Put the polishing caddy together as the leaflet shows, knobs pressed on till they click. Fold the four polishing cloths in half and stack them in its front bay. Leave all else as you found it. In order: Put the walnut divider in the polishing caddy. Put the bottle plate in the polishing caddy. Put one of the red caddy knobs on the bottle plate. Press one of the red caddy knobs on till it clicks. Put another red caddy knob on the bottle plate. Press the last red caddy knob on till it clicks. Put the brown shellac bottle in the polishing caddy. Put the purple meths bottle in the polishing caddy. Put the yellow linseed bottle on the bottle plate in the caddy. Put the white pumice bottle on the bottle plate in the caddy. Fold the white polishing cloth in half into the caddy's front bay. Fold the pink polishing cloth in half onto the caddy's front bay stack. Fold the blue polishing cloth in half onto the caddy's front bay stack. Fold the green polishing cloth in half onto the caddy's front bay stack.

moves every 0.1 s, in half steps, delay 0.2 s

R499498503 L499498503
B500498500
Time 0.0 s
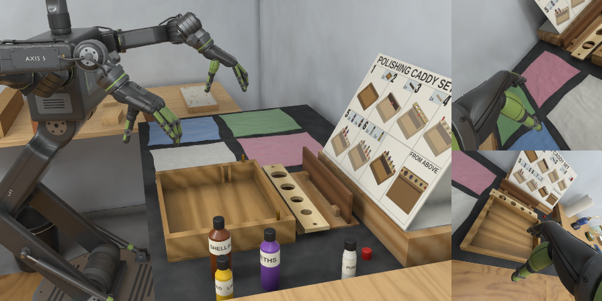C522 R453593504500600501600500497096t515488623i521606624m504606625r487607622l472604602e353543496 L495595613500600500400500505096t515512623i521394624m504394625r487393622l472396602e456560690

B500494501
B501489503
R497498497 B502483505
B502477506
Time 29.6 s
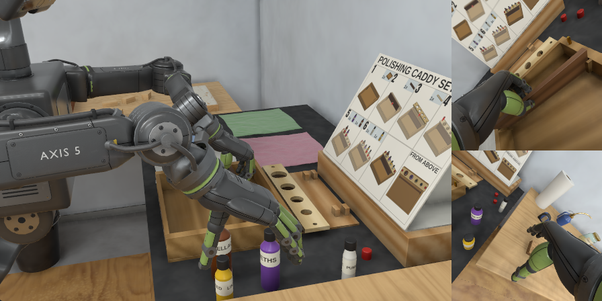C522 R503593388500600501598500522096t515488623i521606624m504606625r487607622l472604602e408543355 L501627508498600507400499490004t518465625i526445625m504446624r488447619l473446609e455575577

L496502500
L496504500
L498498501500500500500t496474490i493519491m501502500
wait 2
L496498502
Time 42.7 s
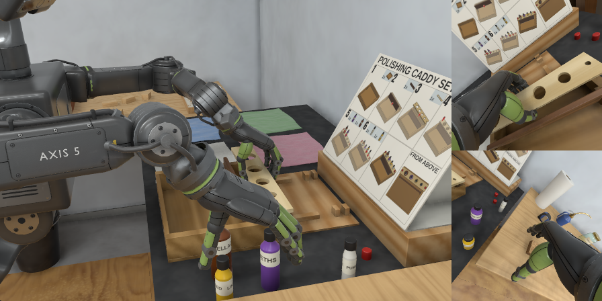C522 R503593388500600501598500522096t515488623i521606624m504606625r487607622l472604602e408543355 L514622507501600494402500482053t515487624i521420625m504420625r487420621l473423609e455575576

L498504501
L499504503
hold
hold
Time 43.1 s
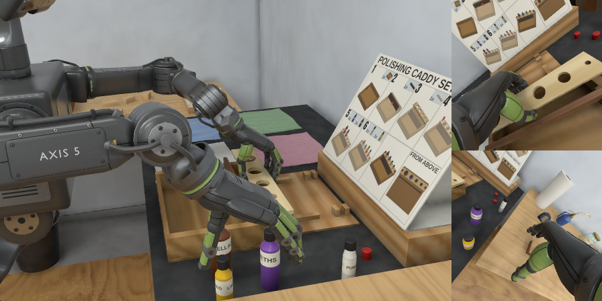C522 R503593388500600501598500522096t515488623i521606624m504606625r487607622l472604602e408543355 L514623507501600494402500482052t515487624i521420625m504420625r487420621l472424609e455575576

hold
L496498502
L496500502
hold
L498500501499500498500
L498502501
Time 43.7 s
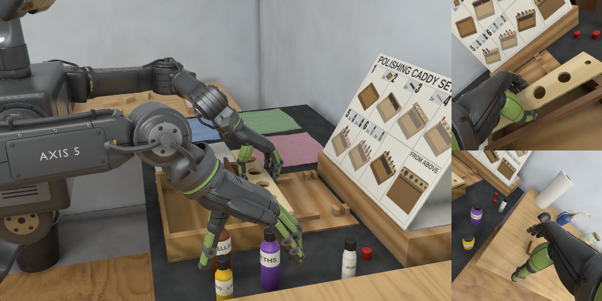C522 R503593388500600501598500522096t515488623i521606624m504606625r487607622l472604602e408543355 L514624507501600494402500482052t516487624i521420625m504420626r487420621l472424609e455576576

L496504502
L496504502
L498502501
L498500501
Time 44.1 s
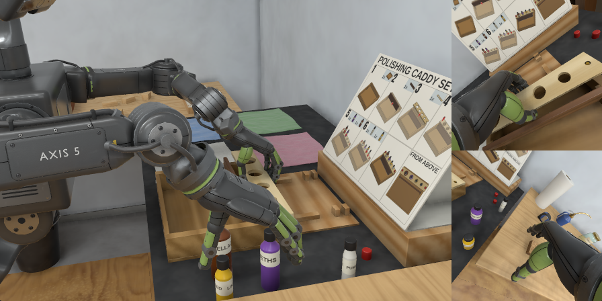C522 R503593388500600501598500522096t515488623i521606624m504606625r487607622l472604602e408543355 L514625507502600494402501482052t515487624i521420625m504420626r487420621l472424609e455576576

hold
hold
hold
L499498503
L499500503498500501500
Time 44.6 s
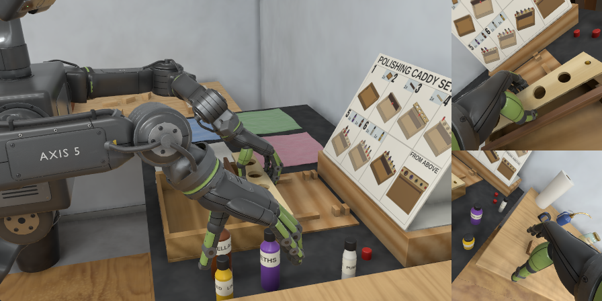C522 R503593388500600501598500522096t515488623i521606624m504606625r487607622l472604602e408543355 L514625507502600493402501482052t515487624i521420625m504420626r487420621l472424609e455577576

L498502501
L498504501
L496504502499500498500
L496504502
L497504503
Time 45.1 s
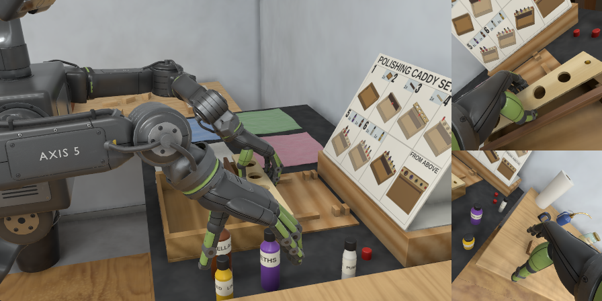C522 R503593388500600501598500522096t515488623i521606624m504606625r487607622l472604602e408543355 L514626507501600493402500483052t516487624i521420625m504420626r487420621l472424609e454577577

L498498501
hold
hold
hold
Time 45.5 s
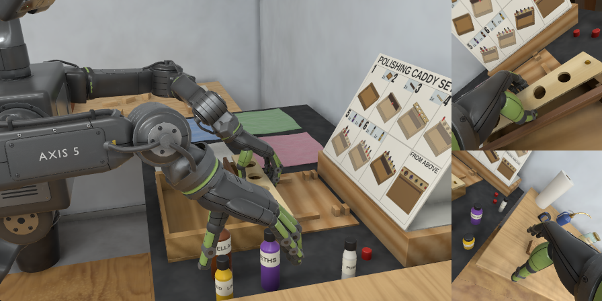C522 R503593388500600501598500522096t515488623i521606624m504606625r487607622l472604602e408543355 L514626507502600493402501483052t516487624i521420625m504420625r487420621l472424609e454577577

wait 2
Lt501477496i500512498m500507498r500503500l501500500
L499498503t500490499i500505499m500503499r500501500
Lt500501500i500499500m500499500r500499500l500499500
Lt500503500i500497500m500497500r500497500l499497500
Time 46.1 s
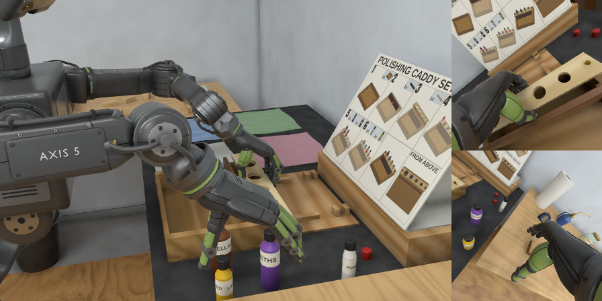C522 R503593388500600501598500522096t515488623i521606624m504606625r487607622l472604602e408543355 L514626507502600493402501483053t516488624i521419625m504419625r487420622l472424609e454577577

Lt500504500i500495500m500495500r500495500l499495500
Lt500506500i500493500m500493500r500494500l500488500
Li500496500m500496500
Lt499505500i500499500
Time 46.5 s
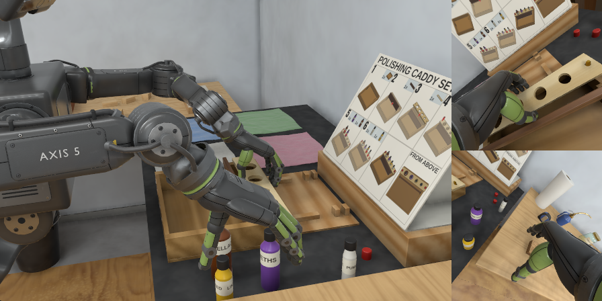C522 R503593388500600501598500522096t515488623i521606624m504606625r487607622l472604602e408543355 L514626508502600492402501483062t516491624i521414625m504414625r487415622l471416610e454577577

Lt499505500
L496496502
hold
Lt499503499
hold
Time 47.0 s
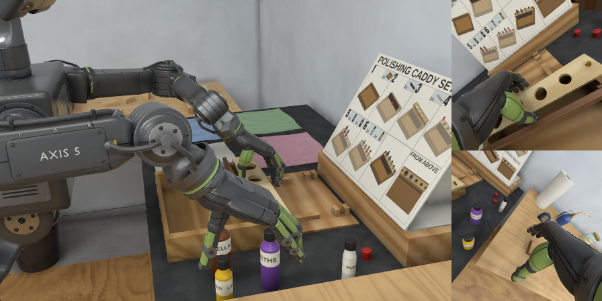C522 R503593388500600501598500522096t515488623i521606624m504606625r487607622l472604602e408543355 L515626508502600492402500482066t515494625i521413625m504413625r487413622l472410609e454577577

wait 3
L498494501
L501486502
L503476501
L501468502t500500501
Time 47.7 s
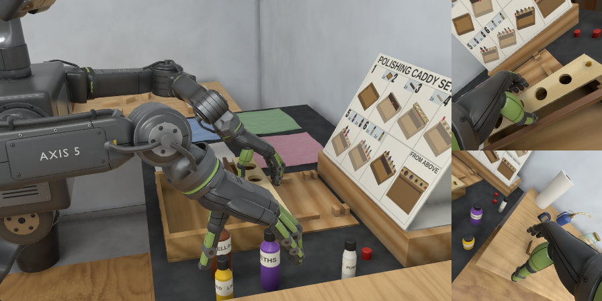C522 R503593388500600501598500522096t515488623i521606624m504606625r487607622l472604602e408543355 L515626508502600492402500483067t515494624i521413625m504413625r487413622l472410609e454577577

L499460503t501498500
L498452505
L493446514
L488444527t500499500
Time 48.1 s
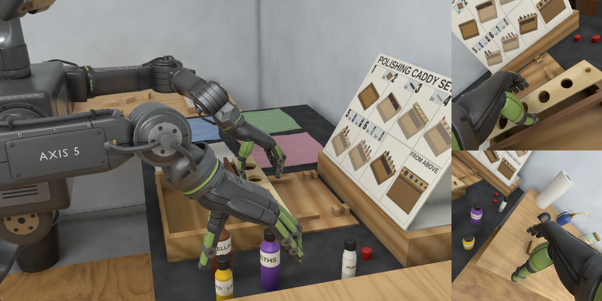C522 R503593388500600501598500522096t515488623i521606624m504606625r487607622l472604602e408543355 L515619508502600493402501483067t515495624i521413625m504413625r487413622l472410609e455572577

L478456544
L470470561501498502500
L465480570503498501500
L465482570503500501500
